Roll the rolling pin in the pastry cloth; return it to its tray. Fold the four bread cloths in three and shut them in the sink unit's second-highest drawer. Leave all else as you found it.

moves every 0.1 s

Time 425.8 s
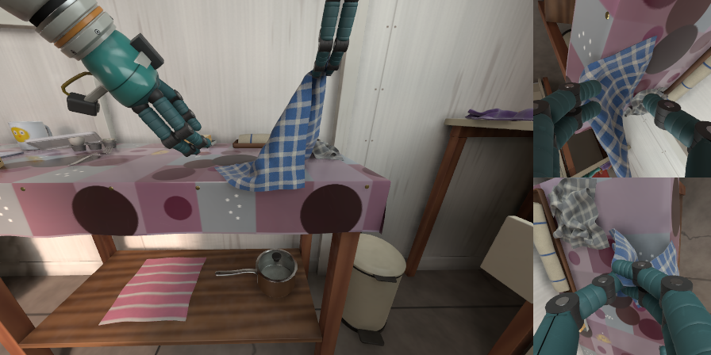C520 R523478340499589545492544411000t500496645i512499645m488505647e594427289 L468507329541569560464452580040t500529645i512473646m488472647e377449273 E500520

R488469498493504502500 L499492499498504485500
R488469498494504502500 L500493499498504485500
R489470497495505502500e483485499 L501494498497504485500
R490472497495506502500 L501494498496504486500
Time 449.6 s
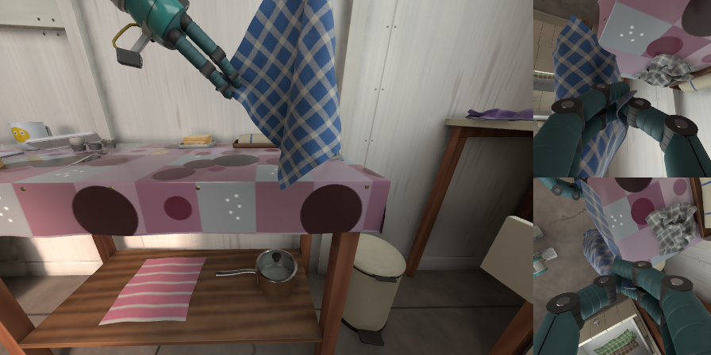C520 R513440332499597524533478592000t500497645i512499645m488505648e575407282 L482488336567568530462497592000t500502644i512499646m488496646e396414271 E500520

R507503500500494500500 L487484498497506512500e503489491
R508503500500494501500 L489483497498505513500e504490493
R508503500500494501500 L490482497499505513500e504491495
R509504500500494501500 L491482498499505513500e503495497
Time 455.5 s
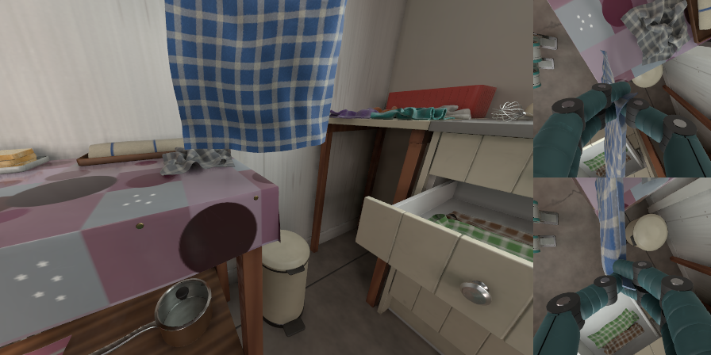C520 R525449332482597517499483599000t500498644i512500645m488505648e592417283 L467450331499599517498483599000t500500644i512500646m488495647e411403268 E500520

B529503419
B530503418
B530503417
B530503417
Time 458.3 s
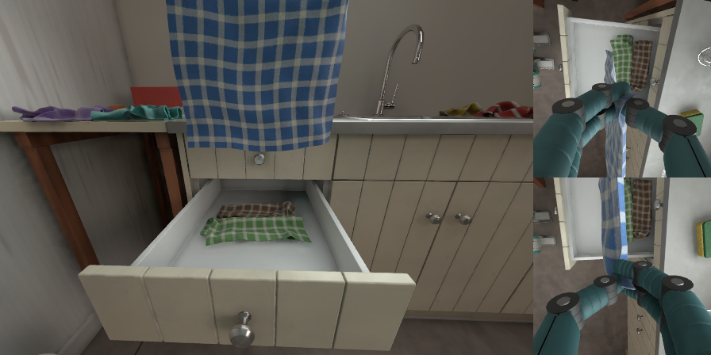C520 R525449332482597516500483599000t500498644i512500645m488505648e593417282 L467450331499599517499483599000t500500643i512500647m488494647e412403272 E500520

E514558
E520585
E523596
E521584
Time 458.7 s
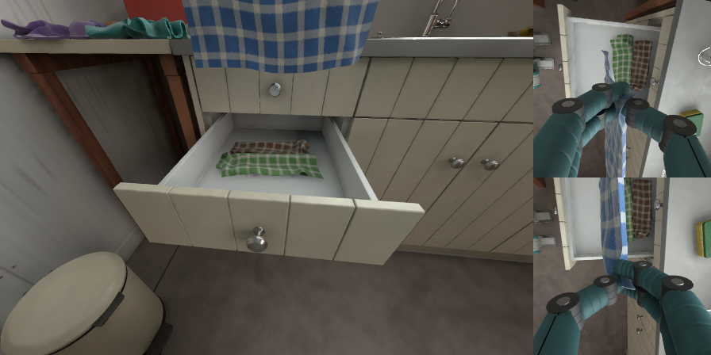C541 R534442331484597518508483598000t500498644i512500645m488505648e598409276 L476443335501599517507483598000t500500643i512500647m488494647e416395282 E505541

E514555
hold
hold
hold
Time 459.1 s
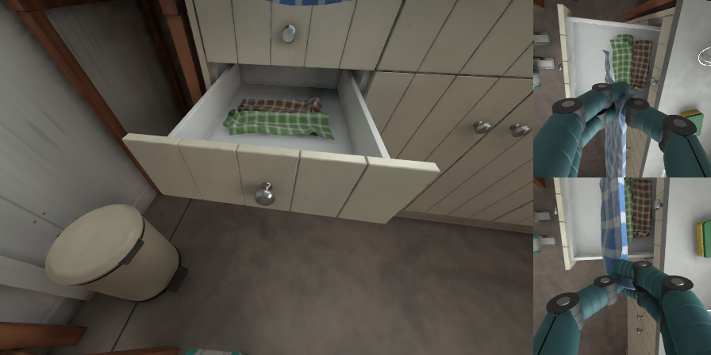C548 R537439332485597518511483598000t500498644i512500645m488505648e599406274 L480440337502599517510483598000t500500643i512500647m488494647e418392286 E507549

hold
hold
hold
hold
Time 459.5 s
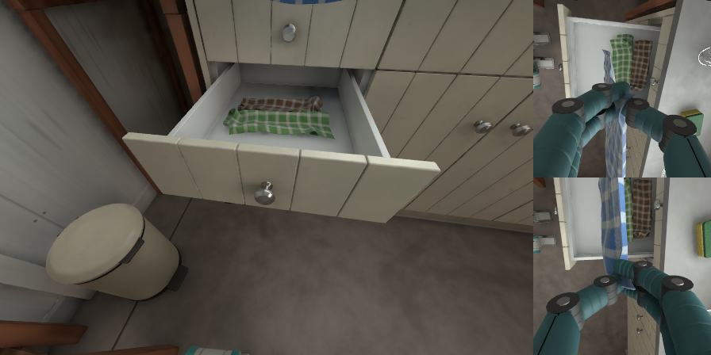C549 R537439332485597518511483598000t500498644i512500646m488505648e599406274 L480440337502599517510483598000t500500643i512500647m488494647e418392286 E507549

hold
hold
hold
hold
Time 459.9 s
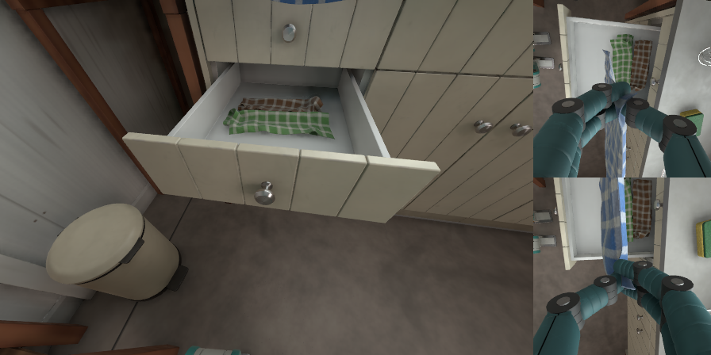C549 R537439332485597518511483598000t500498644i512500646m488505648e599406274 L480440337502599517510483598000t500500643i512500647m488494647e418392286 E507549

R500507501 L499507502e497506505
R498515503501501500500 L498515504501501500500e492512510
R497525505502502500500 L496525507502501500500e488519514
R495532505503502500500 L495532509503501500500e486523516
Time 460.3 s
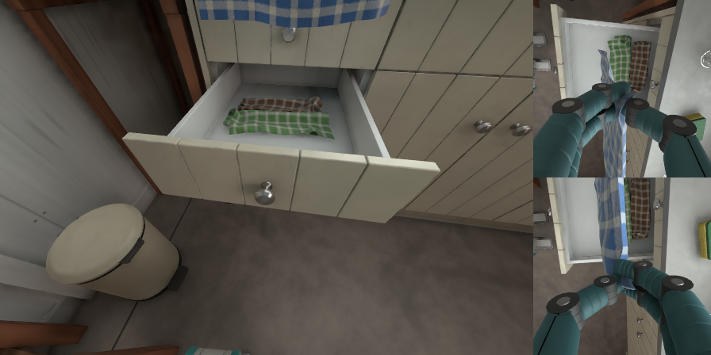C549 R536447333485597521513481597000t500498644i512500646m488505648e600408275 L479448340502598519511481598000t500500643i512500647m488494647e415397290 E507549

R495537506503502500500 L495537509503502500500e485527517
R495537506503502500500 L495537509503502499500e486527515
R495538506503502500500 L495537510503502499500e488522511
R495538506503503499500 L495536510503502499500
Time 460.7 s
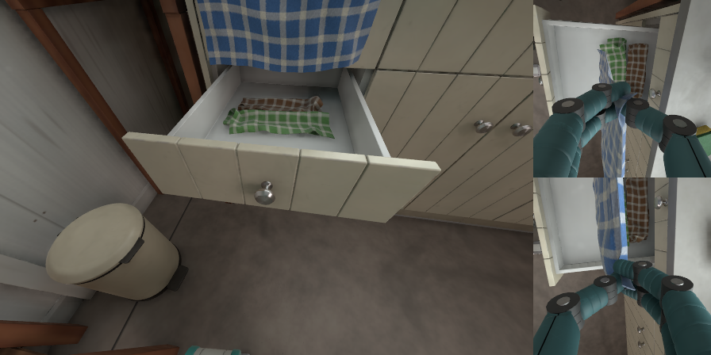C549 R534461336486596525516478596000t500498644i512500646m488505648e602413277 L477462343503597523513477596000t500500643i512500647m488494647e410408296 E507549

R496536506503503499500 L496535508503501499500
R497534505503502500500 L497534507503501500500
R498530504503501500500 L498530505503501500500
R499528502504500500500e503507502 L499527503503500499500
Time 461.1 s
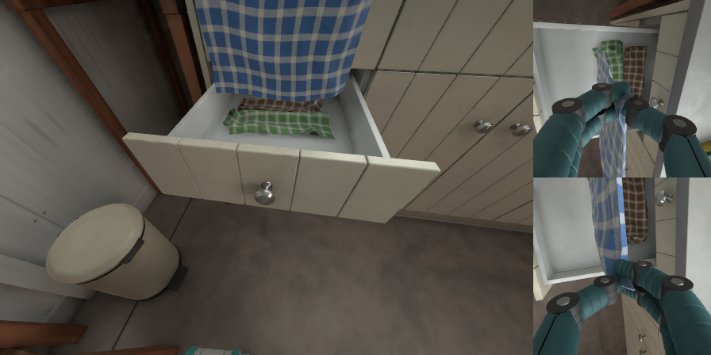C549 R533476338487595529519473595000t500498644i512500646m488505648e602418280 L476477347504596527514473595000t500500643i512499647m488494647e407414299 E507549

R500526502504500500500 L500525503503500499500
R501525502503501500500 L500525503504500500500
R501526502503501499500 L500526502504500500500e500507504
R501526502503500499500 L500526502503501499500e499506503
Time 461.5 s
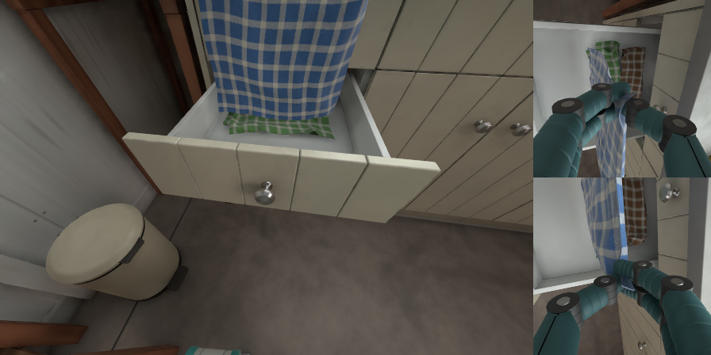C549 R533489340489593535519468593000t500498644i512500645m488505648e603421282 L476489348504594533514467593000t500500643i512499647m488494647e407417301 E507549

R501525502503500500500 L500525503503501499500
R500524502503501500500 L500524503503500500500
R500519502503501500500 L500519502502500500500
R501513501 L500512501502500499500
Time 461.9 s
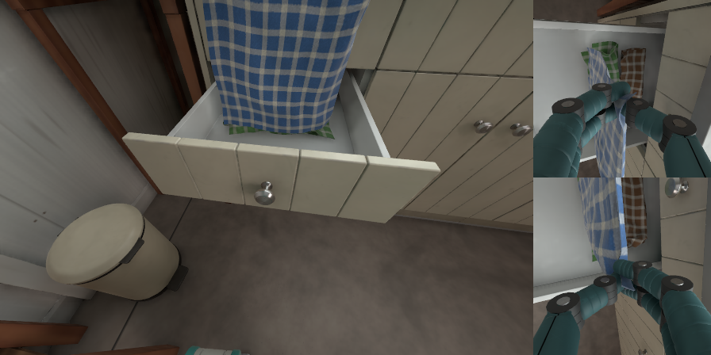C549 R533498341489591539520464591000t500498644i512500645m488505648e603425284 L476499349505593536514463592000t500500643i512499647m488494647e407421303 E507549

R501507500501500499500 L500506500
R500502500
hold
hold
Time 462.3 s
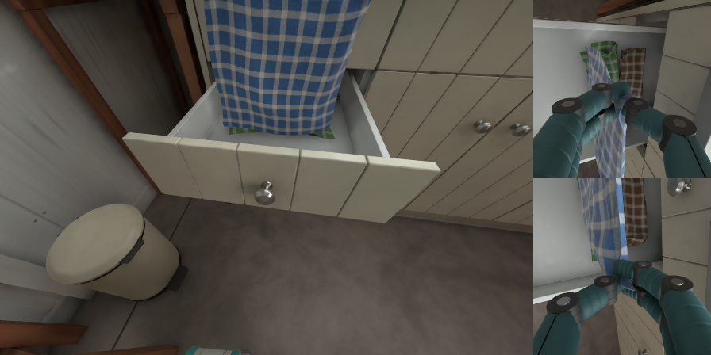C549 R533499341490591539520463591000t500498644i512500645m488505648e603426284 L476500349505593537513463592000t500500643i512499647m488494647e407422303 E507549

hold
hold
hold
hold
